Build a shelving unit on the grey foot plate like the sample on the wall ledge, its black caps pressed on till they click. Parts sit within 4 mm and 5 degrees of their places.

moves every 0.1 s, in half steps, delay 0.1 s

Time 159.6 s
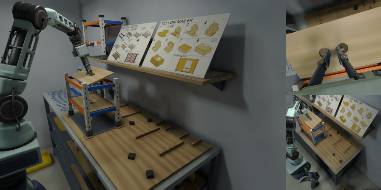C518 R411549531521597516562500422023e393477432

hold
hold
hold
R498506500496500504500
R498516498493500509500
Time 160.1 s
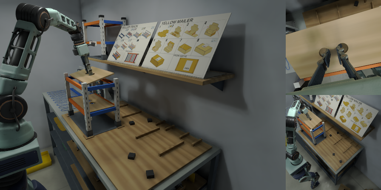C518 R411549531519597515562500422023e393477433

R500520500491500511500
R500518500493500511500
R498518498493500509500
R498516498493500507500
R496514496495500506500
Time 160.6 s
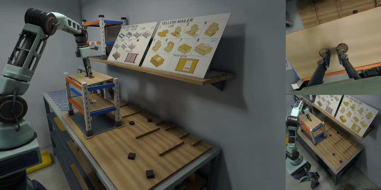C518 R411555531509599506562499422023e398482439

R494510495496500504500
R494506495498500504500
R496506496496500504500
R500506498495500506500
R502506500495500506500
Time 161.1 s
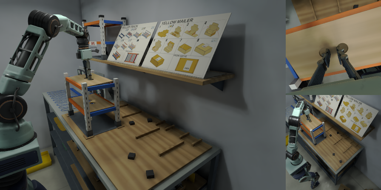C518 R410558530505600503562499422023e399483440

R502506502496500504500
R502506502496500504500
hold
hold
hold
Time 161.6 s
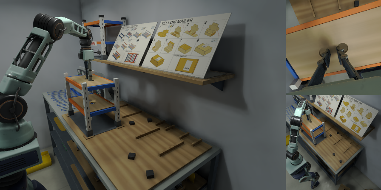C518 R410559530501600500562500422023e402485443

hold
R500502500500500500510
R500502500500500500505
hold
hold
R502488498502504498524
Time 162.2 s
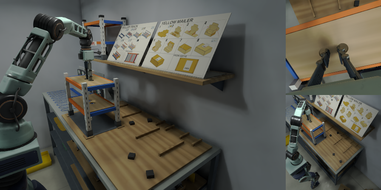C518 R410559530501600500562499422028e402485443

R505468494500512498500
R514460481498532496500
R527470468495558494500
R536480457493576493500
R540484452491584493500
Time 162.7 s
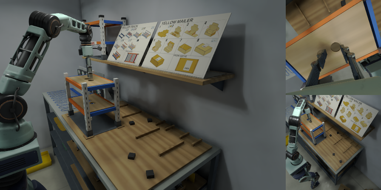C518 R416552524505600496527495404052e399482440

R542486450490586495500
R544488450488584497500
R550488449488584499500
R550490451490582501500
R552494451490582501500
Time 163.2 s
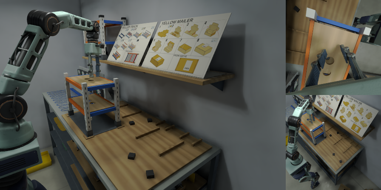C518 R428548510499599485449486415052e400482438

R556496451490582503500
R558500451492582503500
R558502453492582505500
R554506455491582507500
R557512459489582509500
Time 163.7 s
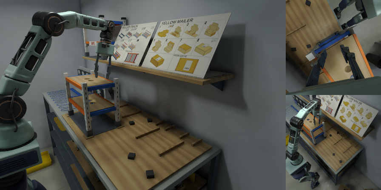C518 R442548499484597484407480469052e405483436

R555514461491582509500
R553516463491582511500
R551522467493582513500
R554530473495584512500
R548538480495584512500
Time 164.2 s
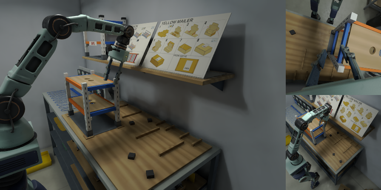C518 R457553489465594497416470545052e415486433

R543544490497582512500
R540554501501580512500
R537562509501578512500
R532570517501576512500
R528578526503574510500
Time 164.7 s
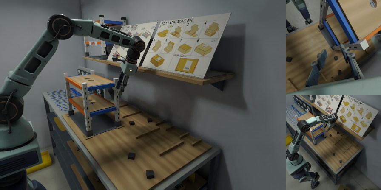C518 R468570489462588528483464592052e421487427

R527578530505572510500
R529578532505570510500
R533578535503568510500e501508516
R536576539501564510500
R540572541501560512500
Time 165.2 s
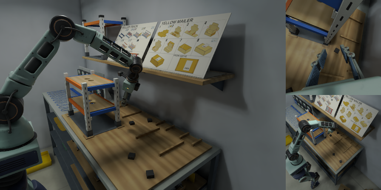C518 R477591498479584550545463581052e422489430

R546568540501556514500
R550562542499550514500
R552558544499546516500
R556554545502542518500
R558548545504538520500
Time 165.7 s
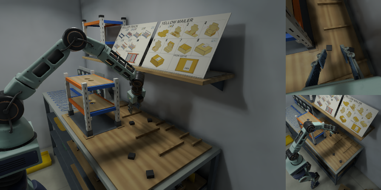C518 R491608509491582556582474550052e431502438

R558542545504532522500
R558538545504528522500
R560536545506524522500
R562534545508524521500
R558532539508522519500
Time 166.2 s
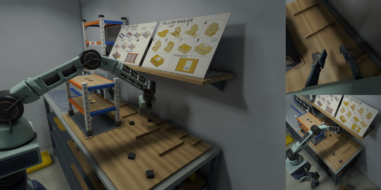C518 R508619520490578562597493525052e444525444

R545524534507516515500
R528514524507510509500
R513506511
R502500502502502500500
hold
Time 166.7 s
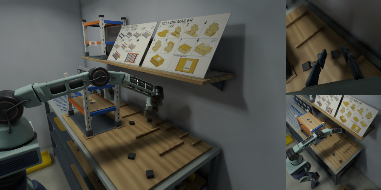C518 R515623525489575565599501517052e449539444

hold
R500518502
R498538502
R500548500500498500500
R500540500
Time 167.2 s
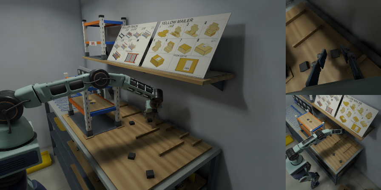C518 R514629526488575565599501517052e450543444

R500524498
hold
hold
R500500500500500500467
hold
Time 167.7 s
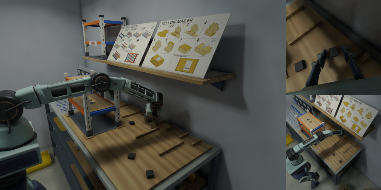C518 R514632525488575565599500517050e450546444

hold
hold
hold
hold
hold
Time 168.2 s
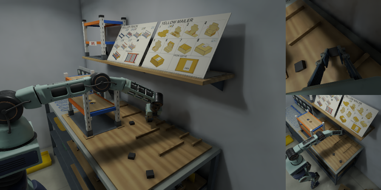C518 R514632525488575565599500517030e450546444

hold
R489478491502500498500
R474452482504498496500
R451426466507494491500
R432418454509490491500e459364469
R421408447511490491500e452366458
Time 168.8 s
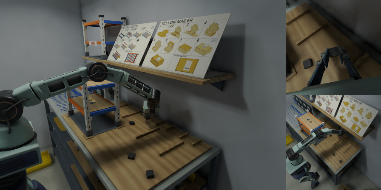C518 R507621520491572569598494519030e444521439

R421404447511490491500
R427402450509488491500
R432394452507488493500
R440384455506490495500
R450378460504490498500
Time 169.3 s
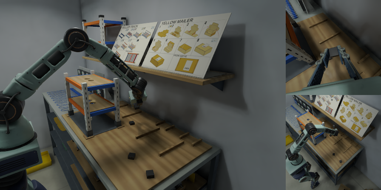C518 R487594506491566574595484526030e428491425

R461374467500490500500
R470372473498490502500
R476368480496492502500
R475368492496492504500
R461376517494492505500
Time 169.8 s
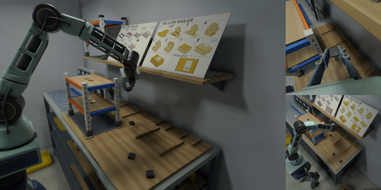C518 R478559498486567573593483533030e411478417

R446394543495492506500
R428422573495490506500
R420454593497490506500
R417482604499492506500
R415494608499492506500
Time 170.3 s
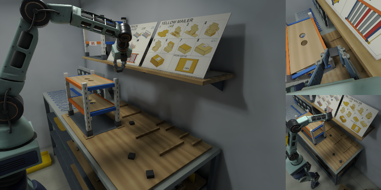C518 R462538512478569568591489540030e404476419

R415498610498492504500
R419498607498492504500
R417500606496492504500
R417502606496492502500
R413502608496492500500
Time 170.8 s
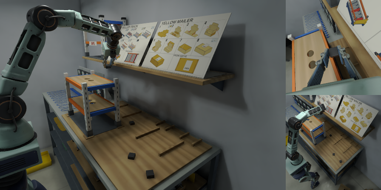C518 R437537544469571563587495548030e403481435

R413504604496492498500
R413504602496492496500
R410504600496490498500
R408508592496488502500
R413514580496488504500
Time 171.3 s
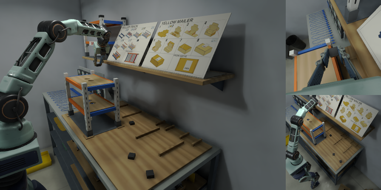C518 R413539572464575556582497557030e401495456

R440528551498492504500
R472540523500496504500
R492528505
hold
hold
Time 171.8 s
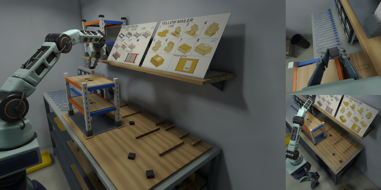C518 R401546582459575553579501561030e400502463

hold
R502512500
R500524500
R500526500
R500520498
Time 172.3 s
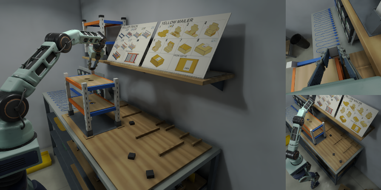C518 R401549582459575553579501561030e400501463

R500518498
R500516500
R500512500
hold
R500506500
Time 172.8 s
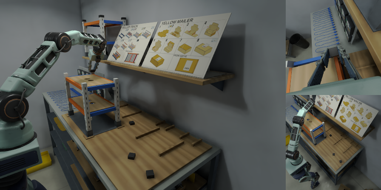C518 R401552582459574553579500561030e400501462

R500504502
hold
R500502500
hold
hold
R500502500500500500510
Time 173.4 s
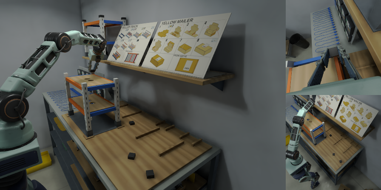C518 R401552582459575553579500561030e400501462

R500502500500500500506
hold
hold
R507490491500500500509
R518474476
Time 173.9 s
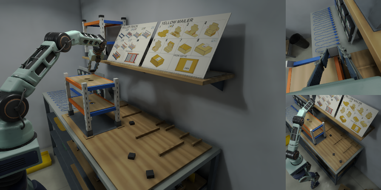C518 R402552582459575553579500561037e400501462

R536470449500502496513
R553486419497504492500
R568498402495508490500
R577498397491508491500
R581492397489506491500
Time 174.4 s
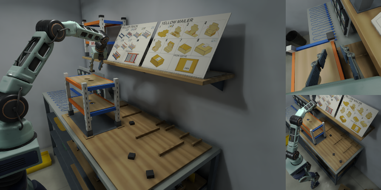C518 R417548560467578553582496557052e400486445

R581488397489506491500
R577486395491506493500
R573484393495504494500
R573484391497504494500
R573484389499504492500
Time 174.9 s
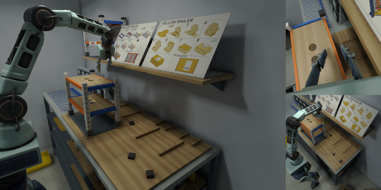C518 R439544530475583551585493552052e399477429

R571486389499504494500
R575492389497506494500
R577508395497506492500
R578530401497508492500
R571562422497508492500
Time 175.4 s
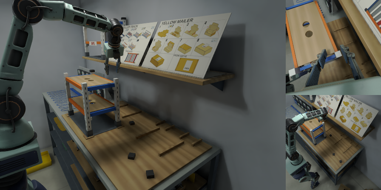C518 R459544501484584552587488547052e398473417

R564592448495508492500
R554614473493510493500
R542624496493510493500e533518533
R531624511494508495500e538524543
R526624522494506495500e544532546
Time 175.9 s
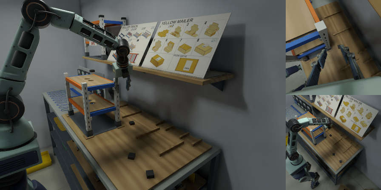C518 R472574495493587549590485541052e407478423

R527622528492506497500
R523614534492506499500
R522606542490506499500
R520600544488506499500
R518594547488504501500
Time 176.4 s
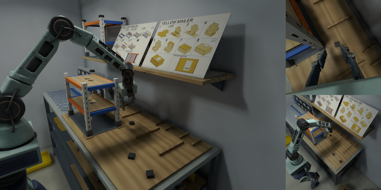C518 R478604504495591541592488538052e420491438

R518586549488502503500
R516572547488502503500
R511558539490502501500
R504534526
R503514510498502500500
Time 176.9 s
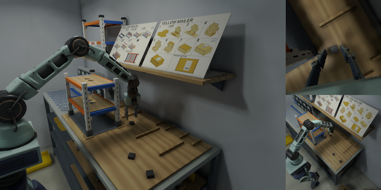C518 R482622515494594532592494537052e426508451

hold
hold
hold
R500520502498498502500
R502538502496496504500
R502546500495496506500
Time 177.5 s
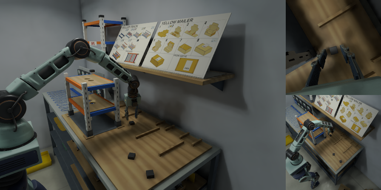C518 R482625515492595531592495538052e428512453

R502538500495498506500
R500524500
R500508500500500502500
hold
R500500500500500500468
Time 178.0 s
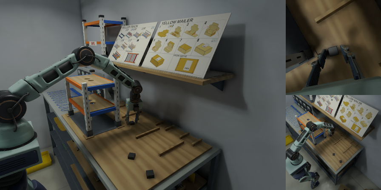C518 R483632515488595528592500539052e430517455

hold
hold
hold
hold
hold
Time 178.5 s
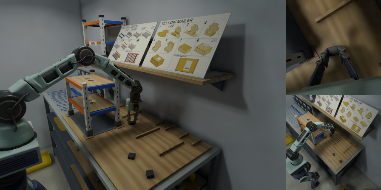C518 R483632515488595528592500539031e430517455

hold
hold
R495480488502494498500
R490458473504486498500
R481440447508472495500
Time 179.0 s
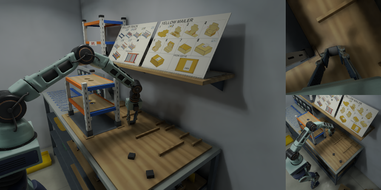C518 R482628513488595529590498544030e429512452

R474434430509462493500
R467426425507456493500
R466420427506450495500
R467414441500446496500
R470412454492446495500
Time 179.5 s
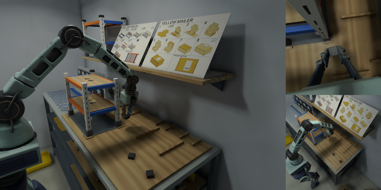C518 R473607494482594529564489576030e423493436

R471406466485444493500
R472404476483444491500
R474404482481444490500
R475406486483444485500
R475404488484442483500
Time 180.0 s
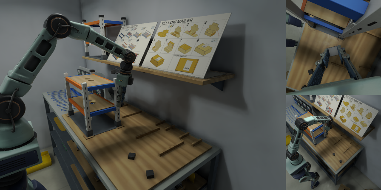C518 R466582487483598506517497599030e412484433

R473404490486442483500
R471410494488440483500
R466414501490436483500
R459422510495434484500
R453430518499432488500
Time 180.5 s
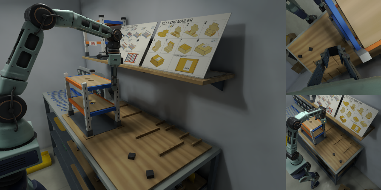C518 R457558487501600492459508591030e399477428

R450442526499428490500
R445452535501426492500
R440464543502426496500
R438472548502428500500
R438484554500428502500
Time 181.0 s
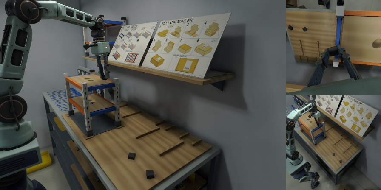C518 R442545497511599498411511544030e390473422

R435492560498428504500
R433500562496430504500
R433504564496432504500
R433506564496432504500
R435504562494432505500
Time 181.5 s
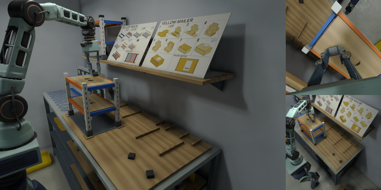C518 R424545513508600501403508479030e391475430

R435504560494434503500
R431504560494432501500
R429504556496432498500
R426504553496432498500
R424502551496432496500
